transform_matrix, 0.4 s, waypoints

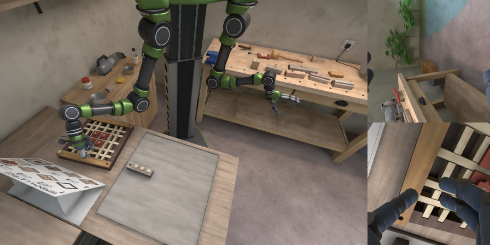R 313 -671 97, -4 2 -100, -99 10 5, 25, tips 0 -22 145, 12 20 146, -12 20 146. L 402 520 149, 66 62 -42, -31 -28 -91, 126, tips 0 75 145, 12 -74 147, -12 -74 147. Base. Camera 915 -400 882, -61 25 -75, 34 94 4
right matrix: -0.102 -0.994 -0.044 0.313 -0.995 0.102 0.024 -0.671 -0.019 0.046 -0.999 0.097; gripper: 0.025; thumb: 0.000 -0.022 0.145; index: 0.012 0.020 0.146; middle: -0.012 0.020 0.146
left matrix: 0.685 -0.305 0.662 0.402 -0.729 -0.282 0.624 0.520 -0.004 -0.910 -0.416 0.149; gripper: 0.126; thumb: 0.000 0.075 0.145; index: 0.012 -0.074 0.147; middle: -0.012 -0.074 0.147
base: 0.000 0.000 0.000

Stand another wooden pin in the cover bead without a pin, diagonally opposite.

right matrix: -0.140 -0.989 -0.036 0.402 -0.990 0.140 0.017 -0.534 -0.012 0.038 -0.999 0.097; thumb: 0.000 -0.022 0.146; index: 0.012 0.021 0.146; middle: -0.012 0.021 0.146
left matrix: 0.684 -0.305 0.662 0.402 -0.729 -0.283 0.623 0.520 -0.003 -0.909 -0.416 0.148
